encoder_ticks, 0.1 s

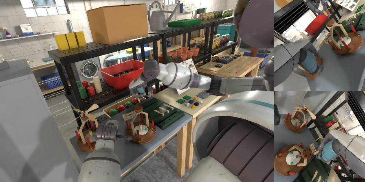R joints 86 22 -58 105 35 -92 28, 753 42 1061, 14 -22 -97, 87 50 1, 0, tips 21 47 152, 25 74 154, 9 55 79. L joints 30 49 -11 123 39 -58 6, 662 292 928, 33 2 -94, -85 45 -28, 16, tips 21 -33 153, 23 -84 155, 9 -54 93. Torso joints 485. Base. Camera 1 453 1546, 79 -42 -46, -52 -85 -11
3021,2293,1386,3242,2448,998,2372,0,21,47,152,25,74,154,9,55,79,2385,2606,1919,3452,2489,1393,2114,16,21,-33,153,23,-84,155,9,-54,93,485,0,0,2048

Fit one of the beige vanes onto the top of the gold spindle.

3010,2288,1377,3240,2426,999,2390,0,24,57,149,26,65,151,9,55,79,2385,2606,1919,3453,2490,1394,2114,16,22,-33,153,23,-84,155,9,-54,93,485,0,0,2048
